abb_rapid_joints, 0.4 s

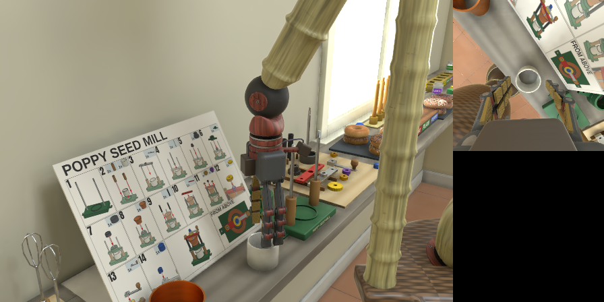R joints -64 1 34 117 0 28 -45, 205 361 89, 0 0 -100, 94 34 0, 82. Torso joints 245. Base. Camera -584 396 564, 93 5 -36, 5 -100 -1
MoveAbsJ [-64.2,0.5,34.0,116.8,-0.1,28.5,-45.3], vmax, fine, tool0;
g_MoveTo 81.9;
Set_torso [245.3];
Set_base [0.0,0.0,0.0];

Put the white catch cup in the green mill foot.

MoveAbsJ [-64.1,3.4,36.5,115.9,0.5,23.8,-46.0], vmax, fine, tool0;
g_MoveTo 62.8;
Set_base [-0.1,0.1,0.0];
